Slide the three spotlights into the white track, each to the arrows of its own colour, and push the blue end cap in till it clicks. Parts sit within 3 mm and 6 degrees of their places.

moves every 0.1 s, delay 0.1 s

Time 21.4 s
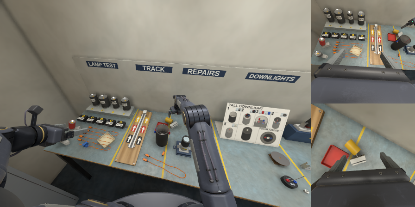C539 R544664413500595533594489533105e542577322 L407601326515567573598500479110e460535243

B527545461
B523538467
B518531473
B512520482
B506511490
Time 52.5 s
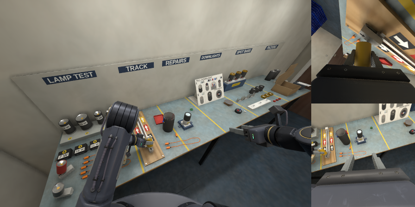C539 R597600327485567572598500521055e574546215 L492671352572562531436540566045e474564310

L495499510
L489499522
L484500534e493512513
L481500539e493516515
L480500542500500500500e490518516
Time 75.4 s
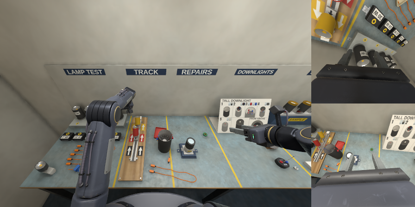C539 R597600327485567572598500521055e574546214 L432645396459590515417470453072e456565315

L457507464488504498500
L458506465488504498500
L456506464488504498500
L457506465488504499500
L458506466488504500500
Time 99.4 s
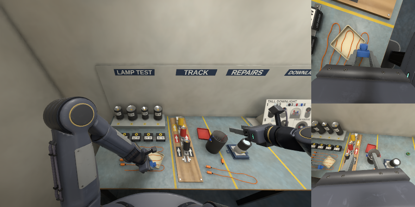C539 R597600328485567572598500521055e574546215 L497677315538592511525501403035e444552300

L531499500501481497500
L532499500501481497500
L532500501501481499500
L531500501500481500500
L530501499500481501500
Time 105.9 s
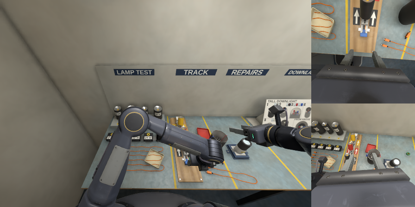C539 R596600328485567572598500521055e574546215 L555653307500598518600500500058e483568309

L499485491
L499492495
hold
L499499499
hold
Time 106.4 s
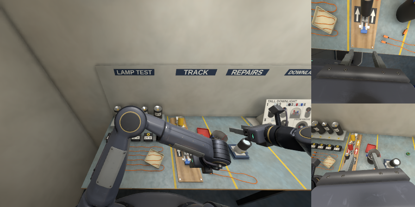C539 R596600328485567572598500521055e574546215 L555647304500598518600500500058e482564306

hold
hold
hold
hold
hold
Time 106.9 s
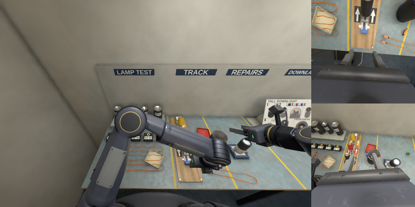C539 R596600328485567572598500521055e574546215 L555647304500598518600500500058e482564306

hold
hold
hold
hold
hold
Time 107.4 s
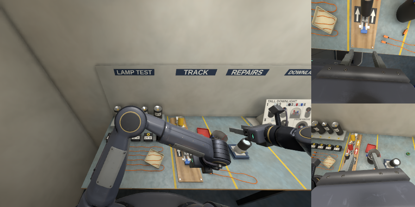C539 R596600328485567572598500521055e574546215 L555647304500598518600500500058e482564306

done
